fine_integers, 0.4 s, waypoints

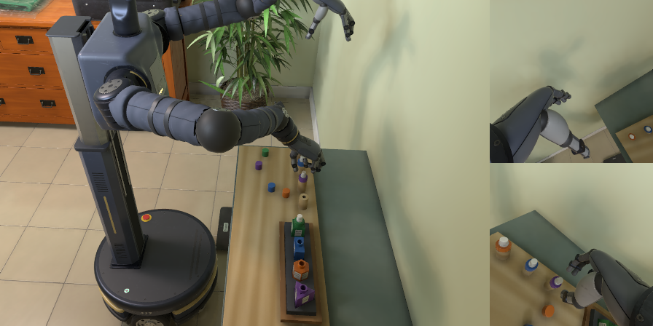R 572 -153 126, 0 -1 -100, 100 3 0, 37, tips 15 21 125, 24 73 125, 7 73 126, -10 40 66, -21 39 60. L 625 76 451, 0 0 -100, -100 0 0, 96, tips 15 12 123, 21 -106 124, 4 -106 125, -13 -107 122, -28 -104 102. Base. Camera 399 -1105 985, -1 75 -66, 100 3 2
57190,-15293,12632,21850,22460,-72,3701,1453,2077,12468,2394,7261,12545,680,7295,12560,-961,4015,6591,-2107,3899,5971,62494,7587,45071,-22218,22210,5,9600,1511,1199,12309,2107,-10566,12423,400,-10620,12530,-1251,-10688,12155,-2812,-10439,10221,0,0,0

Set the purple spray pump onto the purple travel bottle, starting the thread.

57410,-14280,12438,20368,23871,37,3692,1464,2057,12469,2392,7217,12542,677,7301,12556,-964,4012,6579,-2130,3944,5937,62506,7598,45036,-22221,22209,5,9600,1512,1198,12309,2107,-10566,12423,400,-10621,12530,-1251,-10688,12155,-2812,-10439,10221,7,-1,0
